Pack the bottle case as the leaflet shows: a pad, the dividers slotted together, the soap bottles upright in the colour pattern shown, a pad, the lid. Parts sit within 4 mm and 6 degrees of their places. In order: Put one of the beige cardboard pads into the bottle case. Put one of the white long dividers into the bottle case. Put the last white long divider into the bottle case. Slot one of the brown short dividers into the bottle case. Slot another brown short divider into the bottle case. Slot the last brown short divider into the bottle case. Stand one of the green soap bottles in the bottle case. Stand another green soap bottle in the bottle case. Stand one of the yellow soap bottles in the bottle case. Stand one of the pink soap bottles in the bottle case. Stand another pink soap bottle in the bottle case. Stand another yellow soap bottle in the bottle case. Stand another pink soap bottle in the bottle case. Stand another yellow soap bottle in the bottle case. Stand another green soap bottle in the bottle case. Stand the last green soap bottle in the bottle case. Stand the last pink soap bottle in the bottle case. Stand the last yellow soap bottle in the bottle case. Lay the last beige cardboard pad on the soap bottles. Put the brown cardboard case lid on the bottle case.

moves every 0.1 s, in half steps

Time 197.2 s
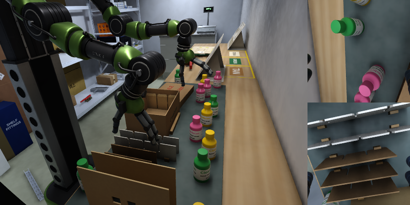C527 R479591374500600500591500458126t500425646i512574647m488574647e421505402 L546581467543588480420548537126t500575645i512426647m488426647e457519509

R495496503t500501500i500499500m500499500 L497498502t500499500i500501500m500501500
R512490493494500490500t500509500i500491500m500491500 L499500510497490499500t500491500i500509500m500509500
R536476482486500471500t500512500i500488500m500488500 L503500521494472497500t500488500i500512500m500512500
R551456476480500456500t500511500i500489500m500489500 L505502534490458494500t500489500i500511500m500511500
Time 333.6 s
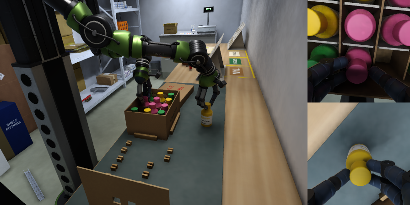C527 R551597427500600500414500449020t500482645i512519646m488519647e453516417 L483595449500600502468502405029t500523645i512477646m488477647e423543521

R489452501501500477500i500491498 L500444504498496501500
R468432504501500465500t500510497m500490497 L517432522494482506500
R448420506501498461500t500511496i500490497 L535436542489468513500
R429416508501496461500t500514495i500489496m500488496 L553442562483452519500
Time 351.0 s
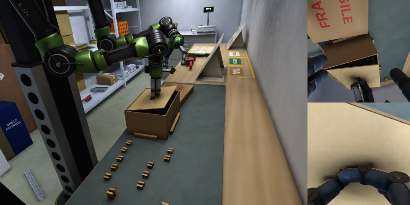C527 R496589439492599487504487401000t500488645i512486624m488516648e415539420 L522568490485583447578477442087t500553645i512448647m488448647e432543522

R496504500
hold
hold
hold
Rt500494500m500499500
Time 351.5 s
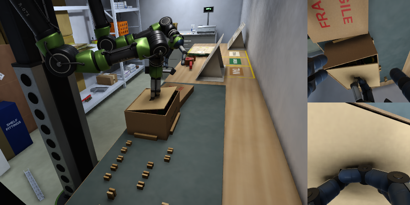C527 R496589439490599487505487401000t500487645i512486624m488516648e416538420 L522568490485583447578477442087t500553645i512448647m488448647e432543522

Rt500495499m500499500
Rt500496498m500499500
Rt500495499
Rt500495500m500501500
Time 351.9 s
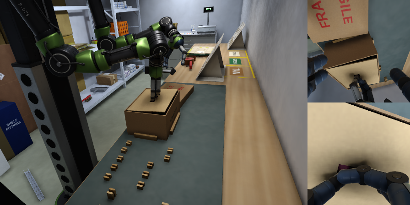C527 R496589439490599487505487401002t500481643i512485623m488515648e416538420 L522568490485583447578477442087t500553645i512448647m488448647e432543522

Rt500498501
Rt500501502m500502499
Rm500502499
Rt500501501m500502499
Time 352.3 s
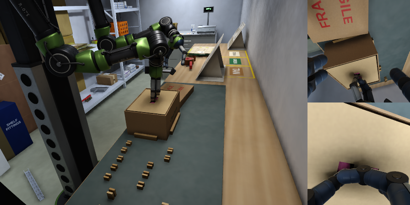C527 R496589439490599487505487401003t500481645i512485623m488517648e416538420 L522568490485583447578477442087t500553645i512448647m488448647e432543522

Rm500501499
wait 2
R497472499t500493500i500532521m500508500
R497446499501502497500t500484500i500541522m500516500
R494424494502512487500t500480500i500548519m500521500
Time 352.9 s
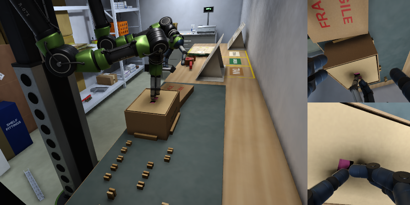C527 R496585439491599487504487401022t500475646i512505639m488523647e416538420 L522568490485583447578477442087t500553645i512448647m488448647e432543522

R490420487504524475500i500532508
R483430470508536461500i500519503
R480444456510542453500
R478468448509542456500i500504500
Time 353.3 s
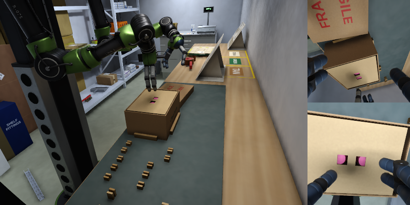C527 R495573435509599491484493402060t500460645i512537647m488539647e404542418 L522568490485583447578477442087t500553645i512448647m488448647e432543522

R480486452506536462500
R487498466504524475500
hold
hold
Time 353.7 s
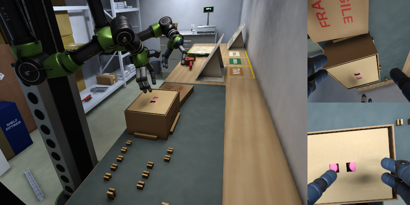C527 R493571429524597492467500406062t500460645i512539647m488539647e391543416 L522568490485583447578477442087t500553645i512448647m488448647e432543522

hold
hold
B500501500
B499509500
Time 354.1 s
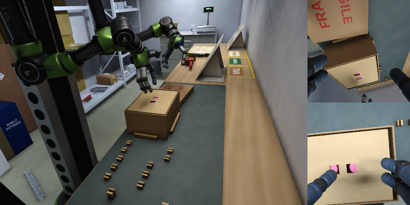C527 R493572429525597492467500406062t500460645i512539647m488539647e390543417 L522568490485583447578477442087t500553645i512448647m488448647e432543522

B498523500
B496535500
B496540500
B496535500
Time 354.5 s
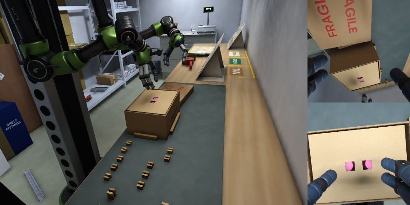C527 R495572438525597492467501406062t500460645i512539647m488539647e394543429 L524568499485584448578477442087t500553645i512448647m488448647e435543534

B498523500
hold
hold
hold
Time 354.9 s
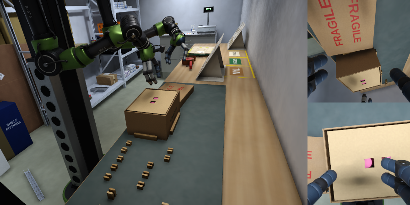C527 R498571449525596491467499406062t500460645i512539647m488539647e395543435 L527569511485583446578477442087t500553645i512448647m488448647e436543540

hold
hold
hold
hold
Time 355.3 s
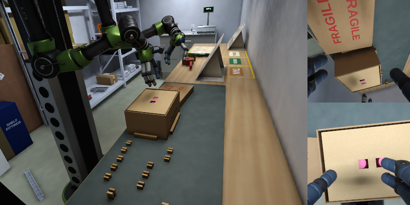C527 R497572446525597492467500406062t500460645i512539647m488539647e395543434 L526568508485584447578477442087t500553645i512448647m488448647e437543540

hold
hold
hold
hold
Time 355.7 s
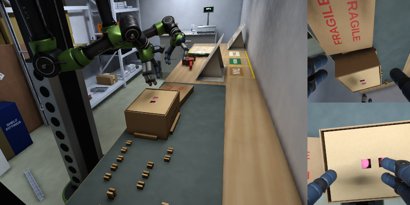C527 R497572447525597492467500406062t500460645i512539647m488539647e395543435 L527568508485583447578477442087t500553645i512448647m488448647e437543540

hold
B500501500
B500508500
B500521500
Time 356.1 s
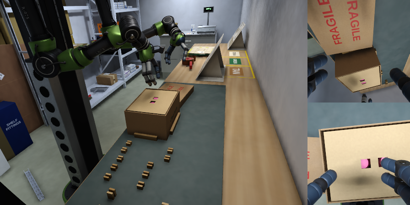C527 R497572447525597492467500406062t500460645i512539647m488539647e395543436 L526568508485584447578477442087t500553645i512448647m488448647e437543541

B499532500
B499535499
B500528500
hold
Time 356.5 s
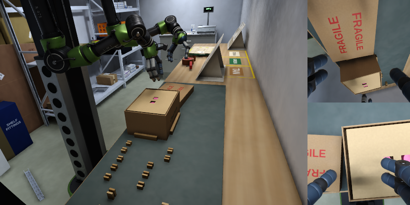C527 R502571462525596491467500406062t500460645i512539647m488539647e400543448 L532569523485583447578477442087t500553645i512448647m488448647e441543553

hold
hold
hold
hold
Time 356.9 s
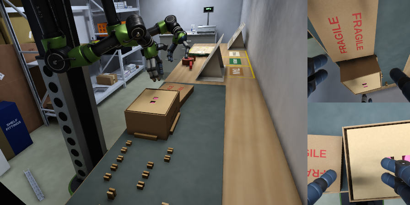C527 R502572460525597492467501406062t500460645i512539647m488539647e399543449 L531568521485584447578477442087t500553645i512448647m488448647e441543554

hold
hold
hold
hold
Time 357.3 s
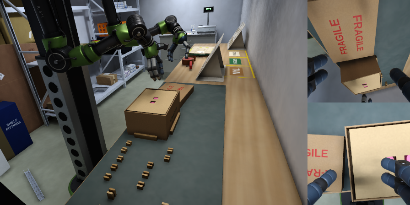C527 R502571462525597491467500406062t500460645i512539647m488539647e400543449 L532569523485583447578477442087t500553645i512448647m488448647e442543554

hold
hold
hold
hold
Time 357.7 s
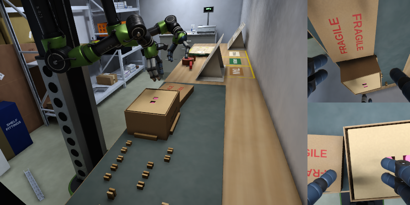C527 R502572461525597492467500406062t500460645i512539647m488539647e400543449 L531568522485584447578477442087t500553645i512448647m488448647e441543554

R499496514488484491500 L508514477509502511500t500492500i500508500m500507500
R497496527473466481500 L517534449518506524500t500488500i500511500m500511500
R495502540459446473500 L525566419530510541500t500488500i500512500m500511500
R495510544450434469500 L530590407539512552500t500497500i500502500m500502500
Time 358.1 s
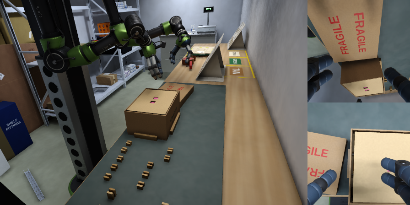C527 R502571464535592484483490402062t500460645i512539647m488539647e397543449 L533574515473585455578493438069t500543646i512458647m488457647e450542552

R495516544447428471500 L528602408540512555500t500489499i500509499m500508499
R494518542448430472500 L527600418540510551500t500497500i500502500m500502500
R494518542446428473500 L522594433534510543500t500490499i500508499m500508499
R492520543441422473500 L515586445529508534500t500503500i500499500m500499500
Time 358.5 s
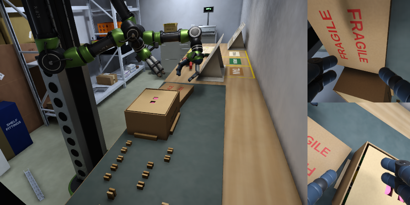C527 R502574471557579477515462409062t500460645i512539647m488539647e391543447 L538590502445580476571529436058t500537645i512462646m488461647e474533543

R493522545438416475500 L505566465520506523500m500499500
R493522545436414476500 L499538482
R495522544434412477500
R494524542434410480500 L496502500502500499500
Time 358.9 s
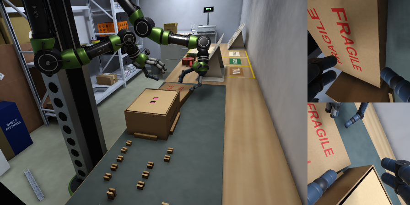C527 R502578480580559487547425453062t500460645i512539647m488539647e387543445 L539601496434574487563545437061t500540645i512462646m488461647e485525538

R496524541432410481500 L498498501
R499524539431410484500
R499524539429410488500
R499524539428412490500
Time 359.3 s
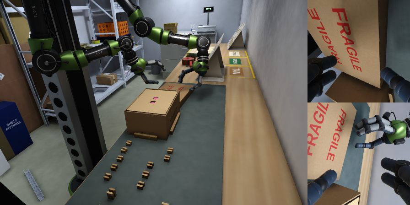C527 R502582487586549511547413516062t500460645i512539647m488539647e386543444 L539601496434574487563545437061t500540645i512462646m488461647e485525537

R500522541426412491500
R500522541425412494500
R500522541424414495500
R501522543421416499500
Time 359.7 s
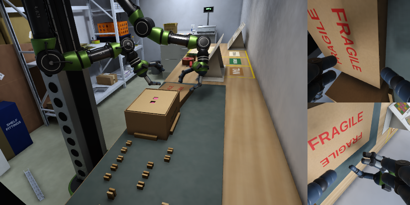C527 R503586495577556532519433571062t500460645i512539647m488539647e389543445 L539601496434574487563545437061t500540645i512462646m488461647e485525538

R501522543420418501500
R501522543420420504500
R501524543418422505500
R502524545417424508500
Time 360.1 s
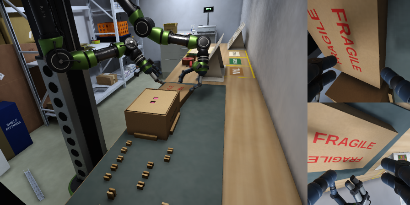C527 R503590502561571535483469593062t500460645i512539647m488539647e397543449 L539601496434574487563545437061t500540645i512462646m488461647e485525538

R502524545416426511500
R501524546415430512500
R500526544416434513500
R500528541419440516500
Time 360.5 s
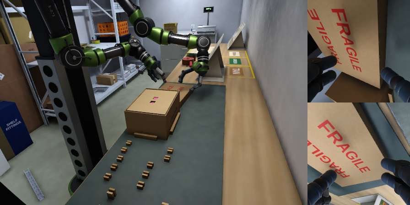C527 R503596510542590513438518577062t500460645i512539647m488539647e406542458 L539601496434574487563545437061t500540645i512462646m488461647e485525538

R499528535427450516500
R500526528437460515500
R498518517456472511500
hold
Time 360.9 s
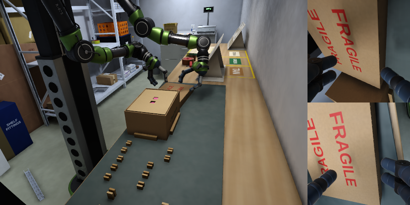C527 R503600515534593487420535549062t500460645i512539647m488539647e413539468 L539601497434574487563545437061t500540645i512462646m488461647e485525538

R498502501492494502500
hold
hold
hold
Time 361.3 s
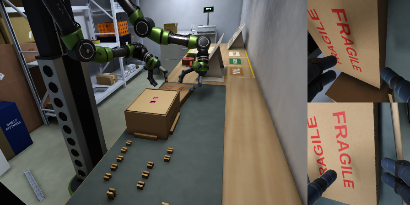C527 R504601515533593483417537543062t500460645i512539647m488539647e414539469 L539601496434574487563545437061t500540645i512462646m488461647e485525538

R499522498 L494522501
R501546497 L492546502
R503554494 L487554505
R509546492 L485546506
